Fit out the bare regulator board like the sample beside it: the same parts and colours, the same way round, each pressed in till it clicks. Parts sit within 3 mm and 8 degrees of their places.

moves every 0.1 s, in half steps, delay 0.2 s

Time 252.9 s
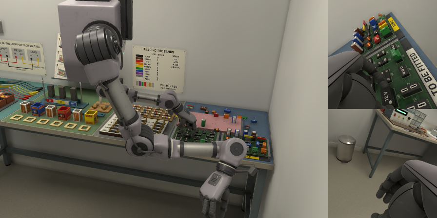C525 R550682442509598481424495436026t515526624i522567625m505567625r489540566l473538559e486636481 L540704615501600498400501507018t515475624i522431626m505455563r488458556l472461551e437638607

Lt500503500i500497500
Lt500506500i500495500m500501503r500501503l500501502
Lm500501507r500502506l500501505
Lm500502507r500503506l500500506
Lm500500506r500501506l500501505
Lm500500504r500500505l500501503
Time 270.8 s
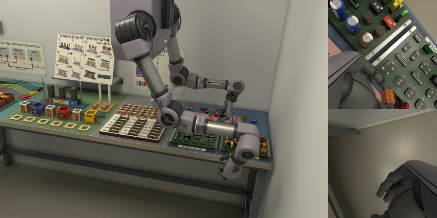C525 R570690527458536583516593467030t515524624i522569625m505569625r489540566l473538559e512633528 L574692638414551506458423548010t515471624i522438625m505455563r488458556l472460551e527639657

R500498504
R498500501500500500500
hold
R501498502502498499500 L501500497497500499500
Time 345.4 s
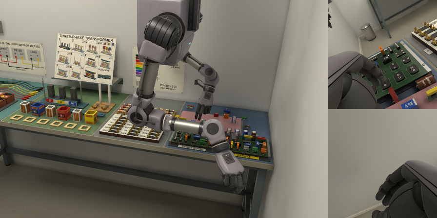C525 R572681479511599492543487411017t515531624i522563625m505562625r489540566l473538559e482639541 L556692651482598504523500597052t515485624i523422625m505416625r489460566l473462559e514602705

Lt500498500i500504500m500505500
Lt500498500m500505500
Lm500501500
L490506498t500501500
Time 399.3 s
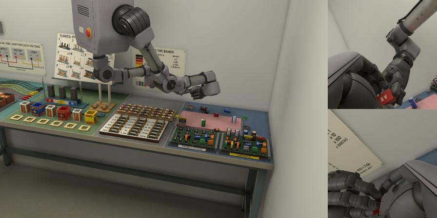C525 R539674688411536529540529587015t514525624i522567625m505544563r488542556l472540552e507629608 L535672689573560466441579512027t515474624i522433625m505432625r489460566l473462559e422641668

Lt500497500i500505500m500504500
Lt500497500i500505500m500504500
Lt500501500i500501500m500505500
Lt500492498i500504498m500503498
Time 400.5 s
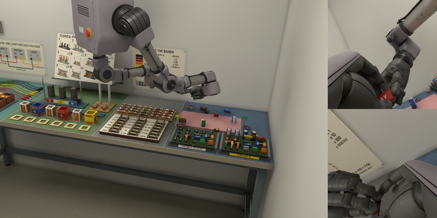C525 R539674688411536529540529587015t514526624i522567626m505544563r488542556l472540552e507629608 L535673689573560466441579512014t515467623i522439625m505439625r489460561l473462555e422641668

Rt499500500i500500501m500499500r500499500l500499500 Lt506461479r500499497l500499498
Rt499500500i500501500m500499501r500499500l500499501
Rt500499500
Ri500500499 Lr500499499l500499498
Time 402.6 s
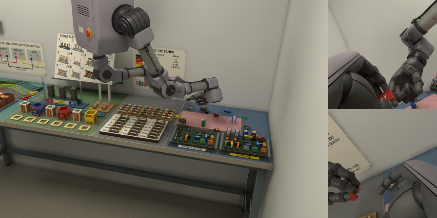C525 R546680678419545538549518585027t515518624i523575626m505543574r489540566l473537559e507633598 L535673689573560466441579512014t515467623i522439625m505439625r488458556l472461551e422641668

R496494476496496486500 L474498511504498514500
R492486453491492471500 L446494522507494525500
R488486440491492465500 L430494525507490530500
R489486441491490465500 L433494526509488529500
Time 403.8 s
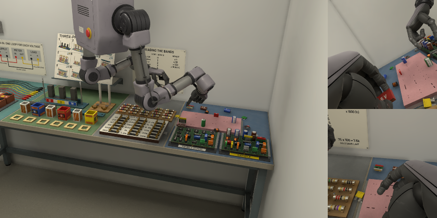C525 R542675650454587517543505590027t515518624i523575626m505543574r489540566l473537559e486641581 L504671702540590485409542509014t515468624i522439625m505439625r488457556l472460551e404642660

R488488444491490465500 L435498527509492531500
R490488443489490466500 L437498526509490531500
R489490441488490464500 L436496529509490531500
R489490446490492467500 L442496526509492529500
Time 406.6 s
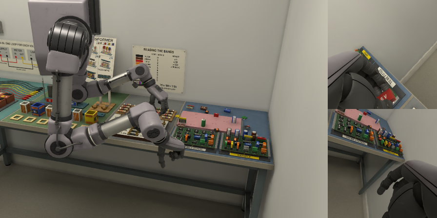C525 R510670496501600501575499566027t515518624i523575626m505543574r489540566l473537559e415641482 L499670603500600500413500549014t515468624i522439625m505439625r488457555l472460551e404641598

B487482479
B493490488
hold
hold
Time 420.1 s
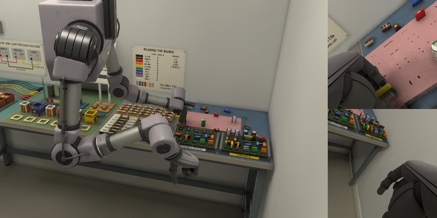C525 R523670476501600500581499559027t515518624i523575626m505543574r489540566l473537559e428641470 L535704655500600500477500403014t515467625i522439626m505438625r489460566l473462559e452638609

Lt500499500i500502499m500505500
Lt501490497i499507497m500503498
Lt503473489i499515494m500510494r500500498l500500498
Lt506459478i498522490m500517490r500500497
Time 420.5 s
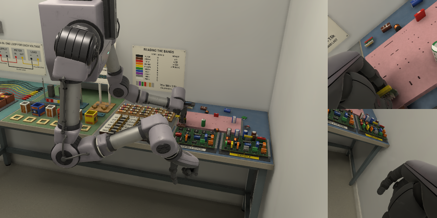C525 R523670476501600500581499559027t515518624i523575626m505543574r489540566l473537559e428641470 L535704656500600500477500403007t514465625i521444627m505443626r489460566l473462559e452638609

Lt507457475i498525488m500519489l500500497
Li498526487m500520488r500500497
Lr500500497l500500498
Ll500500498
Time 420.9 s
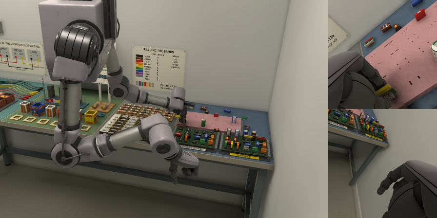C525 R523670476501600500581499559027t515518624i523575626m505543574r489540566l473537559e428641470 L535704656500600500477500403004t514462624i521444626m505443625r489460563l473462557e452638609

Lr500500497l500500498
hold
Lr500499497l500499498
L499500498
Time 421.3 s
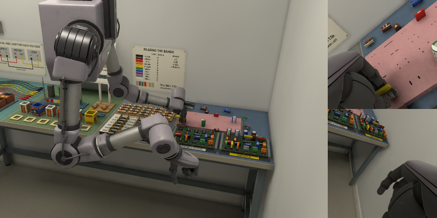C525 R523670476501600500581499559027t515518624i523575626m505543574r489540566l473537559e428641470 L535704656500600500477500403003t514462624i521444626m505443625r489460560l473462554e452638609

hold
L497500499r500499499l500499498
hold
hold
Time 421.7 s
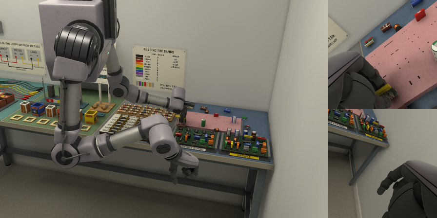C525 R523670476501600500581499559027t515518624i523575626m505543574r489540566l473537559e428641470 L535704655500600500477500403003t514462624i521444626m505443625r488459557l473461553e452638609

L499498498t508459476r500499499
L499494498500500500500
L499492498
L497492499
hold
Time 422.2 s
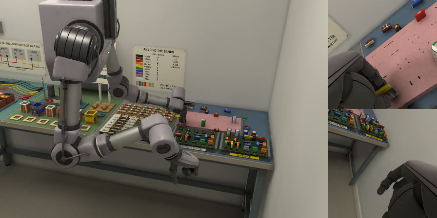C525 R523670476501600500581499559027t515518624i523575626m505543574r489540566l473537559e428641470 L535704655500600500477500403003t514462624i521444626m505443625r488458556l472460551e451638609

L499498498
hold
hold
L500486500
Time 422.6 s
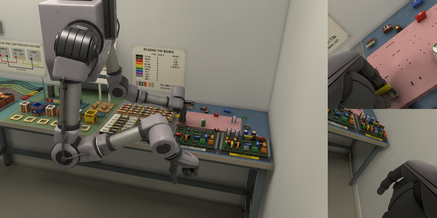C525 R523670476501600500581499559027t515518624i523575626m505543574r489540566l473537559e428641470 L534703655500600500477500403003t514462624i521444626m505443625r488457556l472460551e451638609

L503470497
L514464476
L526468451
L538478428
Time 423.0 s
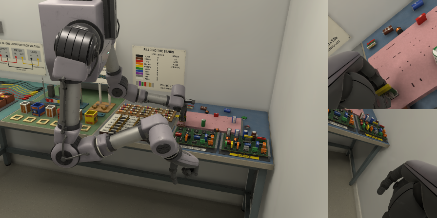C525 R523670476501600500581499559027t515518624i523575626m505543574r489540566l473537559e428641470 L534699655500600500477500403003t514462624i521444626m505443625r488457556l472460551e450638610

L543488419499498498500
L546490416
L547490413502500499500
L546490416502500499500
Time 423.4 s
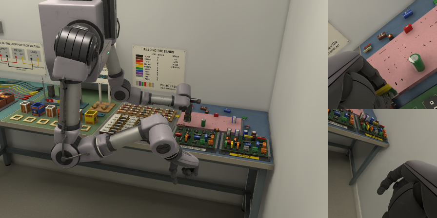C525 R523670476501600500581499558027t515518624i523575626m505543574r489540566l473537559e428641470 L542694641500600500477500403003t514462624i521444626m505443625r488457556l472460551e455640600

L541496420
L528514446
L516532471499500498500
L504528489
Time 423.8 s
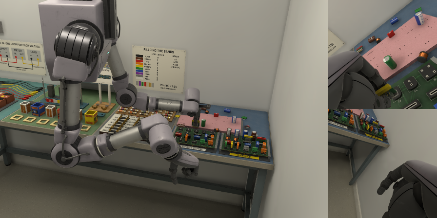C525 R523670476501600500581499559027t515518624i523575626m505543574r489540566l473537559e428641470 L551693623501600501478501403003t514462624i521444626m505443625r488457556l472460551e464639585

hold
hold
hold
hold
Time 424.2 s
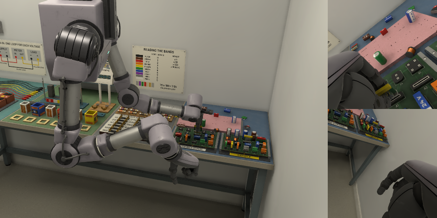C525 R523670476501600500581499559027t515518624i523575626m505543574r489540566l473537559e428641470 L553697619502600501478501403003t514462624i521444626m505443625r488457556l472460551e466638582

hold
L502504504502500499500
L502510505504498498500t509459476i498527487m500520489
L502512505
L501510502
L500508500
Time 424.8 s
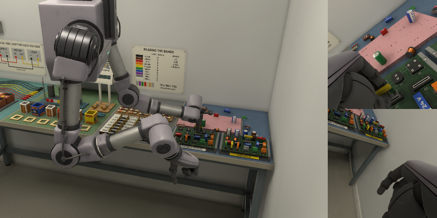C525 R523670476501600500581499559027t515518624i523575626m505543574r489540566l473537559e428641470 L553698619502600501478502403003t514462624i521444626m505443625r488457556l472460551e466638582

L500508500
L497512499
L495514498
hold
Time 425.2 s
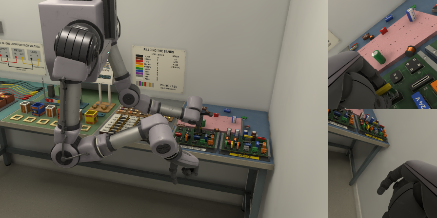C525 R523670476501600500581499559027t515518624i523575626m505543574r489540566l473537559e428641470 L553700620503600502478503402003t515462624i521444626m505444625r488457556l472460551e467638583

hold
L496500500
L498490501
L497484499
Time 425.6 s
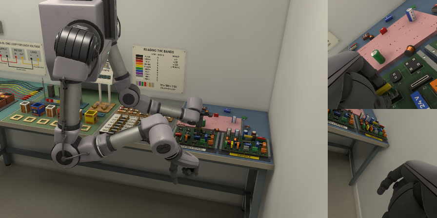C525 R523670476501600500581499559027t515518624i523575626m505543574r489540566l473537559e428641470 L553701620503600502478503402003t515462624i521444626m505444625r488457556l472460551e467638582

L498482496
hold
L500496500
L500498500
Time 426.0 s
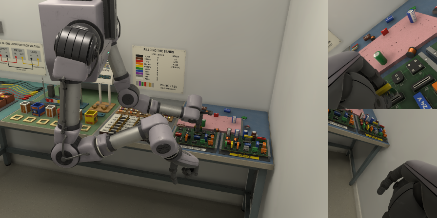C525 R523670476501600500581499559027t515518624i523575626m505543574r489540566l473537559e428641470 L553698620503600502478503402003t515462624i521444626m505444625r488457556l472460551e466638582

hold
L500502500
L502508504502502499500
L504514505504504498500
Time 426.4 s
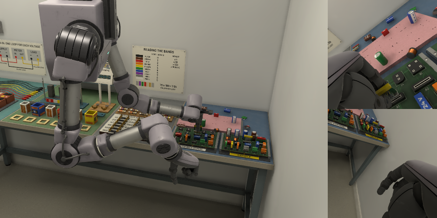C525 R523670476501600500581499559027t515518624i523575626m505543574r489540566l473537559e428641470 L553697619503600502478503402003t515462624i521444626m505444625r488457556l472460551e466638582

hold
hold
hold
hold
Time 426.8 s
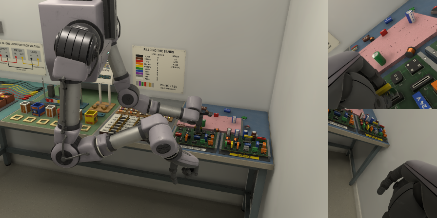C525 R523670476501600500581499559027t515518624i523575626m505543574r489540566l473537559e428641470 L553699620503600503477504403003t515462624i521444626m505444625r488457556l472460551e466638582

L499504503
hold
L501504502
L500506500
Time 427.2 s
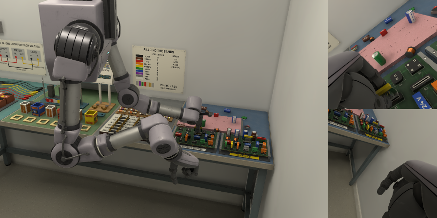C525 R523670476501600500581499559027t515518624i523575626m505543574r489540566l473537559e428641470 L553700620503600504477504403003t515462624i521444626m505444625r488457556l472460551e466638583

L497510499
L495512498t508459476i498528486
L494514496
hold
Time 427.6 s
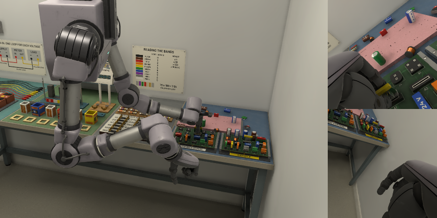C525 R523670476501600500581499559027t515518624i523575626m505543574r489540566l473537559e428641470 L553700620504600504477504403003t515462624i521444626m505444625r488457556l472460551e466638583

hold
L497502499
L497490499
L498484496
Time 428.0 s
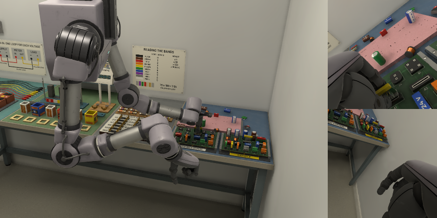C525 R523670476501600500581499559027t515518624i523575626m505543574r489540566l473537559e428641470 L553700620504600504477505403003t515462624i521444626m505444625r488457556l472460551e466638582

L498482495
L498490496
hold
hold
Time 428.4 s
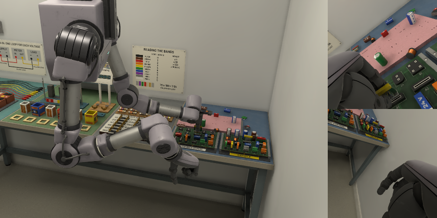C525 R523670476501600500581499559027t515518624i523575626m505543574r489540566l473537559e428641470 L553697619503600504477504403003t515462624i521444626m505444625r488457556l472460551e465639582

L503508501
L503516501
L503512501
hold
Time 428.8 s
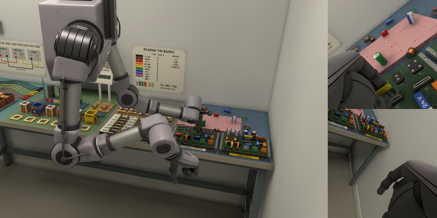C525 R523670476501600500581499559027t515518624i523575626m505543574r489540566l473537559e428641470 L553699620503600504477504403003t515462624i521444626m505444625r488457556l472460551e465638582

L500500500
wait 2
L500504500
L499508498
L497512497
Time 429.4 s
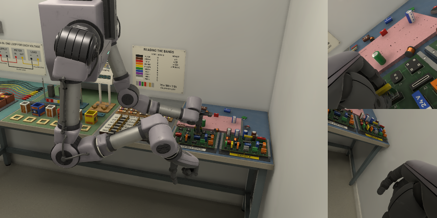C525 R523670476501600500581499559027t515518624i523575626m505543574r489540566l473537559e428641470 L553700620503600504477504403003t515462624i521444626m505444625r488457556l472460551e466638582

L494514496
L494512496498498501500
hold
hold
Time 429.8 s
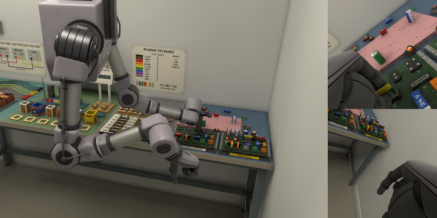C525 R523670476501600500581499559027t515518624i523575626m505543574r489540566l473537559e428641470 L553701620504600504477505403003t515462624i521444626m505444625r488457556l472460551e466638582

L497500497
L497490499
L498484501
L500484500
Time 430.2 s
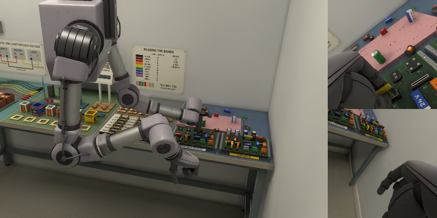C525 R523670476501600500581499559027t515518624i523575626m505543574r489540566l473537559e428641470 L553700620503600504478504403003t515462624i521444626m505444625r488457556l472460551e466638582

L500488500
hold
hold
hold
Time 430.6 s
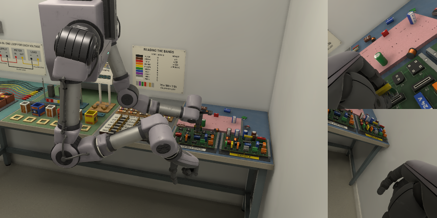C525 R523670476501600500581499559027t515518624i523575626m505543574r489540566l473537559e428641470 L553697620503600503478504403003t515462624i521444626m505444625r488457556l472460551e465639582

L503506501
L503512503500502500500
L503512503
L501508502
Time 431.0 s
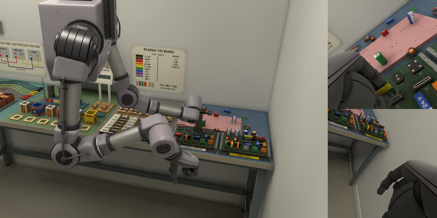C525 R523670476501600500581499559027t515518624i523575626m505543574r489540566l473537559e428641470 L553698619503600503477504403003t515462624i521444626m505444625r488457556l472460551e465638582

L500504500
L500502500
Lt507460477i498528485m500519489
hold
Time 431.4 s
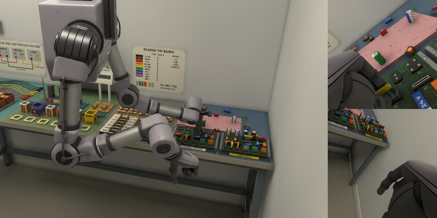C525 R523670476501600500581499559027t515518624i523575626m505543574r489540566l473537559e428641470 L553700620503600503477504403003t515462624i521444626m505444625r488457556l472460551e466638582

L500500500
L500504500
L499506498
L497510497
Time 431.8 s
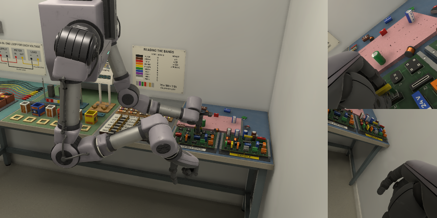C525 R523670476501600500581499559027t515518624i523575626m505543574r489540566l473537559e428641470 L553700620503600503477504403003t514462624i521445626m505444625r488457556l472460551e466638582

L495514498
L495512498
hold
hold
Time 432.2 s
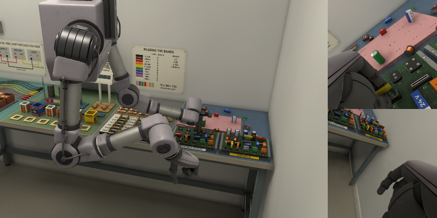C525 R523670476501600500581499559027t515518624i523575626m505543574r489540566l473537559e428641470 L553701620504600503477504403003t514462624i521445626m505444625r488457556l472460551e466638582

L492516497t509457474i498529484m500520488
L489522494
L486526493
L484532494
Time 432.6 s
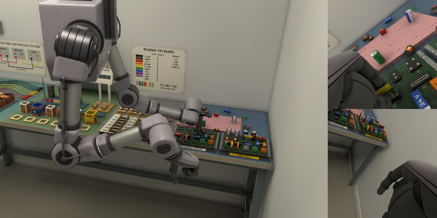C525 R523670476501600500581499559027t515518624i523575626m505543574r489540566l473537559e428641470 L553701620504600504477504403003t514462624i521445626m505444625r488457556l472460551e466638582

L484534494t508455471i498526486m500520488
L481536493
L478538490
L476542491
